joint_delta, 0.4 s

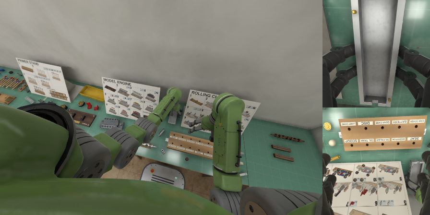R joints -10 -55 94 79 106 164 26, 359 -148 257, 0 0 -100, 0 100 0, 126, tips 18 -74 147, 18 74 147, -18 74 147, -18 -74 147. L joints -17 25 8 53 36 -102 -42, 554 35 17, 0 -8 -100, -1 100 -8, 52, tips 18 35 146, 18 -33 146, -18 -33 146, -18 35 146. Torso joints 815. Base. Camera 99 17 846, 50 13 -85, 26 -97 0

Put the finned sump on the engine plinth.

R500498500502500500500500 L500470539538531436534483t500478494i500531490m500531490r500468490 B500500500
